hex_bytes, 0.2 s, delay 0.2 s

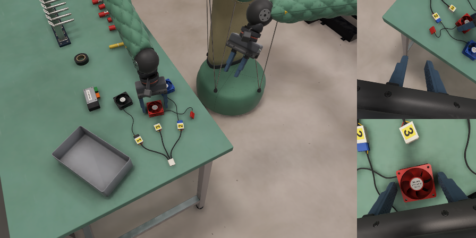R -118 850 614, 5 97 -24, -97 0 -23, 78. L 173 713 668, -37 81 -45, -77 0 64, 33. Camera 1720, -2 84 55, 100 3 0

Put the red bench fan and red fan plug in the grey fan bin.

7FF804803800800800A05802800805800800800B3D
